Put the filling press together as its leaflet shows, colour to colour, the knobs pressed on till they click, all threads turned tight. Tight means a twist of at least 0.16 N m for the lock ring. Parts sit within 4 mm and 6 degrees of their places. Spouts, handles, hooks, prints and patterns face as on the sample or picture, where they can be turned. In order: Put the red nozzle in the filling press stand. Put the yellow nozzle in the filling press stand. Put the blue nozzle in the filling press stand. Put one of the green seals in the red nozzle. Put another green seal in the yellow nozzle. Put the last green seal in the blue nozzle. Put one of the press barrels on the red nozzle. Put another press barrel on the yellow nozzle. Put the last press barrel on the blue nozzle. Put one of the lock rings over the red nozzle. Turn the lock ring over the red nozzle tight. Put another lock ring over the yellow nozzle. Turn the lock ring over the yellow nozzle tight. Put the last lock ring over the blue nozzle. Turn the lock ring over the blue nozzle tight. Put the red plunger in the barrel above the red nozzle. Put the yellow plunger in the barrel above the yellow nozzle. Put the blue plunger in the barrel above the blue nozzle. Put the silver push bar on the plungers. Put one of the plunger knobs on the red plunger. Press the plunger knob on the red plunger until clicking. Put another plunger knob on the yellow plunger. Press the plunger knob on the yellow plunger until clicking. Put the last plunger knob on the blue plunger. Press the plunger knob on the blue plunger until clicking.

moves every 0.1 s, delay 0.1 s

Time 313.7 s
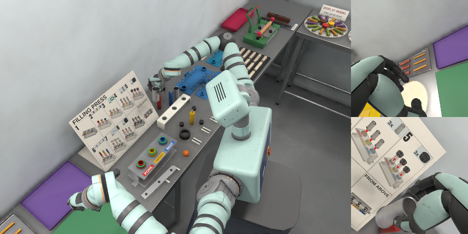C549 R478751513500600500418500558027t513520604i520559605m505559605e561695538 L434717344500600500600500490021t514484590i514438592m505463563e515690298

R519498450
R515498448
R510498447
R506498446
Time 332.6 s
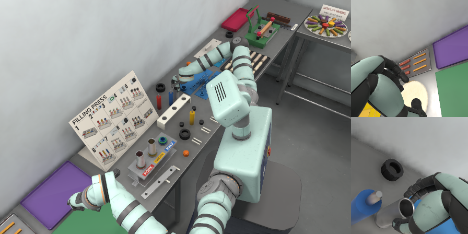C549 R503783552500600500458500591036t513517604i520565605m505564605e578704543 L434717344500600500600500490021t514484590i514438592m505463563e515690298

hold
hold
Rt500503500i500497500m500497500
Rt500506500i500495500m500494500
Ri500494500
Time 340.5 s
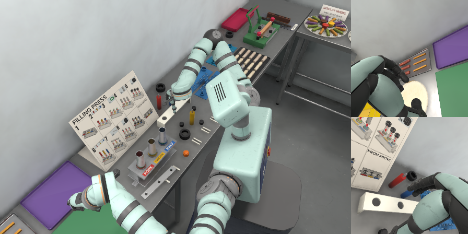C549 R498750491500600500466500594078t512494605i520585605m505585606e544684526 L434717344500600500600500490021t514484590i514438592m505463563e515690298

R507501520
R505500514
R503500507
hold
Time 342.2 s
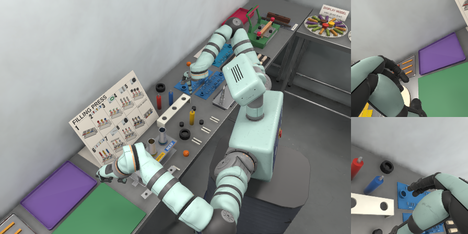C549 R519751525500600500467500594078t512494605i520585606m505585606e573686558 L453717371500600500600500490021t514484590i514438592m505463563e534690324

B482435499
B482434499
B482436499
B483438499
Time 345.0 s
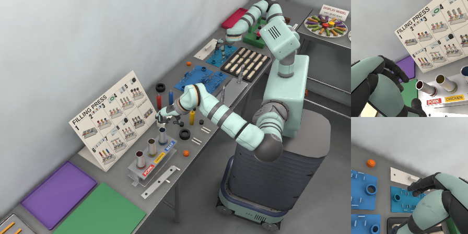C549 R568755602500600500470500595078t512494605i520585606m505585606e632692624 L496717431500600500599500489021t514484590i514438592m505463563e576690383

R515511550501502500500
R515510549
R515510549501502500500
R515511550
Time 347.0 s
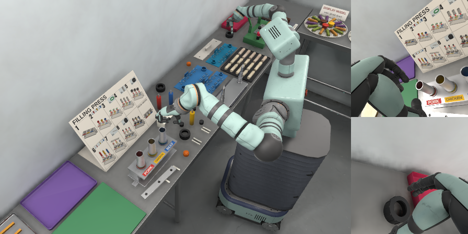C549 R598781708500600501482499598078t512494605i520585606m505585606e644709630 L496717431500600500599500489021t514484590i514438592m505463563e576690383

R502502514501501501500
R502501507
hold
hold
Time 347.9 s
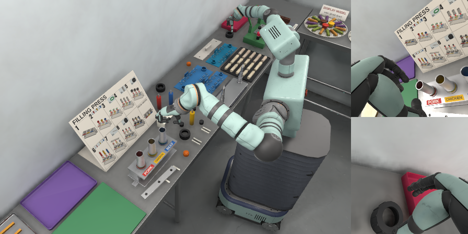C549 R599783715499600502483498599078t512494605i520585606m505585606e639714631 L496717431500600500599500489021t514484590i514438592m505463563e576690383

hold
hold
hold
R502508499t500505500i500495500m500496500
R503517500t500511500i500489500m500490500
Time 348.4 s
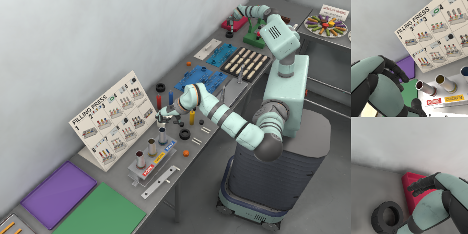C549 R599782715499600502483498599078t512494605i520585606m505585606e639714631 L496717431500600500599500489021t514484590i514438592m505463563e576690383

R503520501t500511500i500489500m500489500
R502519500t500509499i500490499m500489499
R501514499t500501500i500500499m500499500
R501508499t500507500i500497500m500496500
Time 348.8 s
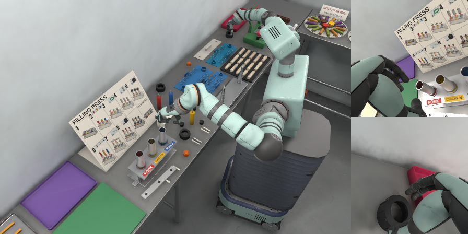C549 R600791715499600502483498599055t513506605i520572606m505573605e637719631 L496717431500600500599500489021t514484590i514438592m505463563e576690383

R501503499t500501500i500499500m500499500
Rt500506499i500495500m500496499
Rt501511499i499493500m500494499
Rt501515499i499492500m500494499
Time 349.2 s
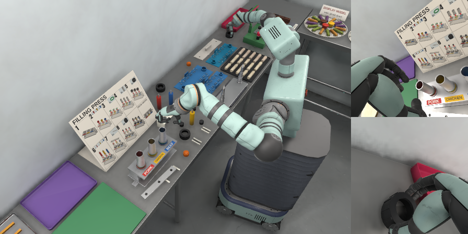C549 R600794715499600502483498599051t512508604i520571605m505571605e636720631 L496717431500600500599500489021t514484590i514438592m505463563e576690383

R500497499t501514499
R501489499500499500500t501515499i500492500m500493499
R500480497500498500500
R497473487500495500500
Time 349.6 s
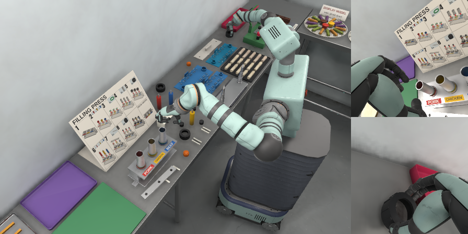C549 R600791715499600502482498598049t513509605i520570605m505571605e637719631 L496717431500600500599500489021t514484590i514438592m505463563e576690383

R493471475500492500500
R489475463500492500500
R487480455500492500500t500513499m500494499
R485484451499492500500t500512499i499493499
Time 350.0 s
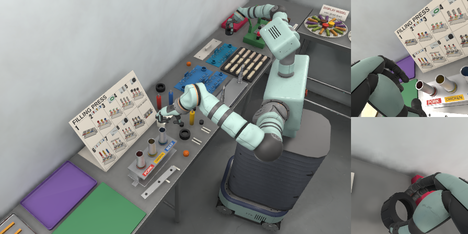C549 R596781703500600502472498596049t513509605i521570606m505571605e647709629 L496717431500600500599500490021t514484590i514438592m505463563e576690383

R484486451499491500500t501511499
R484486451499491500500t501514498
R484485451499491500500t501514499
R485485451499491500500t501513499
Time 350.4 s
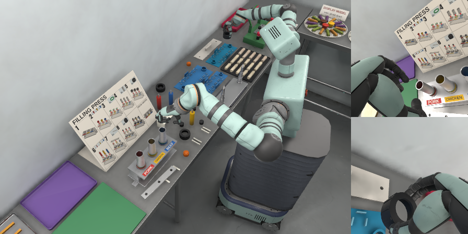C549 R589775682499600502460498592049t512508604i520570605m505570605e659705626 L496717431500600500599500489021t514484590i514438592m505463563e576690383

R485486451499490500500t501511500i499494500m500495500
R485487451499490500500t501510500m500496500
R485487451499491499500
R484486451499491499500t501514499i499493500m500494499
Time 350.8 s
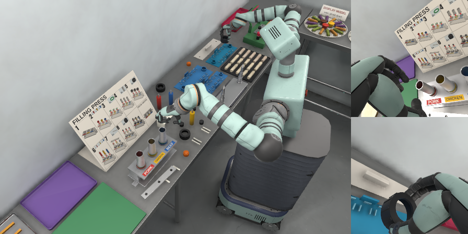C549 R582769661499600502447498585050t512508605i520570605m505571605e665704624 L496717431500600500599500489021t514484590i514438592m505463563e576690383

R484486451498491500500t501515498i499492499m500493499
R485487451498491500500
R485487452499491500500
R486487456499491500500
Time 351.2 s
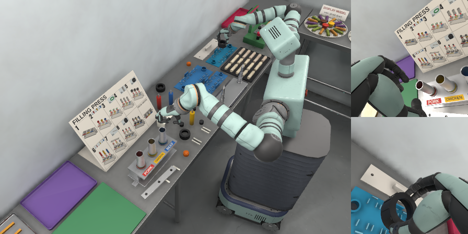C549 R575764640500600501436499577049t513509605i520570605m505570605e664703624 L496717431500600500599500489021t514484590i514438592m505463563e576690384

R488489460499492500500t501513499i499493500m500494499
R490491466499494500500t501511499i500494500m500495499
R492492473499495500500t501509499i500495500m500496499
R494494480499496500500t500508500
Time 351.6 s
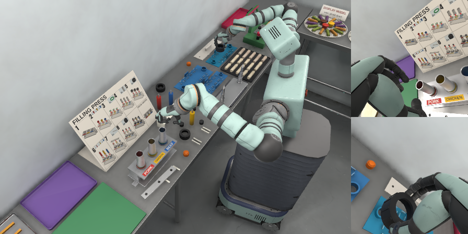C549 R570760624500600501429499570050t513508605i520570605m505571605e659702625 L496717431500600500599500489021t514484590i514438592m505463563e576690383

R496495487500497500500t500511499i499494499m500495499
R499496493t501512499
Rt501515499i499493500m500494500
hold
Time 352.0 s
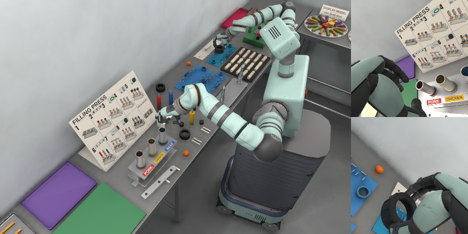C549 R568758619500600501426499567050t513508605i520570605m505570605e656702626 L496717431500600500599500489021t514484590i514438592m505463563e576690384

R501499500t501513499m500494499
Rt501512499
Rt501511499m500494499 B501504500
B503512500
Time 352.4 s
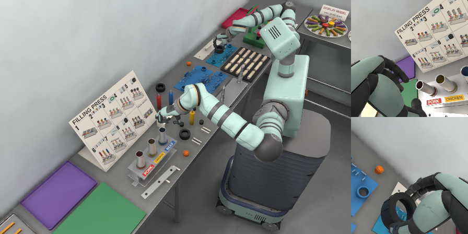C549 R568759619500600500426500567049t513509605i520570605m505571605e656702626 L496717431500600500599500489021t514484590i514438592m505463563e576690384

Rt500513499 B505520500
B508528500
B510535500
Rt501513499 B511542500
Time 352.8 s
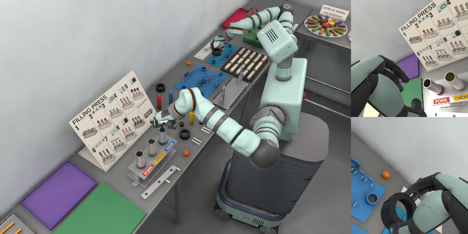C549 R562759611500600500426500567049t512508605i520570605m505570605e651702619 L490717423500600500599500489021t514484590i514438592m505463563e571690377

B512549500
B514554500
B516558500
B517562500
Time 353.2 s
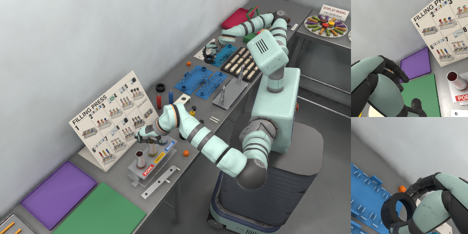C549 R549758592500600500426499567049t512508605i520570605m505570605e639702602 L477717404500600500599500490021t514484590i514438592m505463563e559690359

B517565500
B517566500
R502498499500500500500 B518567500
R502498499 B518566499
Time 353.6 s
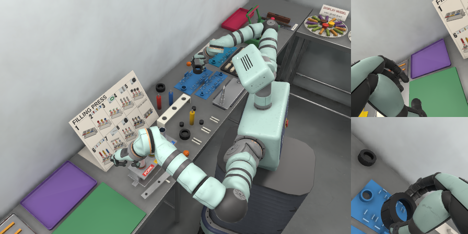C549 R531759568500600500426500567049t512508605i520570605m505570605e622702578 L458717380500600500599500489021t514484590i514438592m505463563e541690335

B517565499
B516563500
B516559500
B515554500
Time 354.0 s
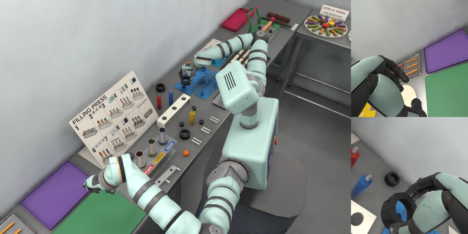C549 R514758544500600500426500567049t513508605i520570605m505570605e604702554 L441717356500600500599500489021t514484590i514438592m505463563e524690311

B513549500
B511543500
B510537500
B508530500
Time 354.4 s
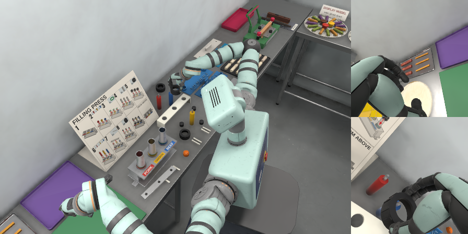C549 R501758526500600500426500568049t513508605i520570605m505570605e591702535 L428717339500600500599500489021t514484590i514438592m505463563e510690293

B506521500
B503513500
hold
hold
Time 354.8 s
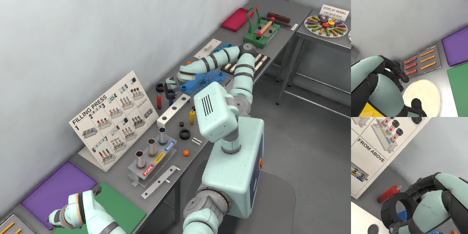C549 R496758519500600500426500568049t513508605i520570605m505570605e585702527 L423717332500600500599500489021t514484590i514438592m505463563e504690285

hold
hold
hold
hold
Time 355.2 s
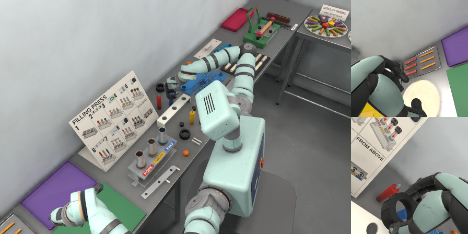C549 R497759520500600500426500567049t513508605i520570605m505570605e585702527 L424717333500600500599500489021t514484590i514438592m505463563e504690285

hold
hold
hold
hold
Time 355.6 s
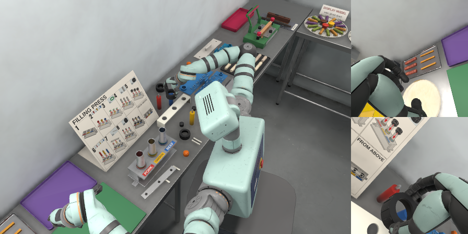C549 R497758520500600500426500567049t513508605i520570605m505570605e585702527 L424717332500600500599500489021t514484590i514438592m505463563e504690285

R495497491500498500500
R488495481500496500500
R481493471500495500500
R476492464500493500500
